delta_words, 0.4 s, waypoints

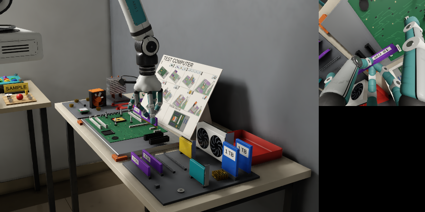R -40 433 1328, 2 100 0, 88 -2 47, 4, tips 0 -8 146, 98 -32 141, 6 9 146, -6 9 146, -99 -32 141. Base. Camera 555, 0 29 96, 100 0 0

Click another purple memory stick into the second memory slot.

R left 29 up 21 away 111 tipleft 1 open 30t500536466i493503503m481472472r519470471l503501502 B500500500
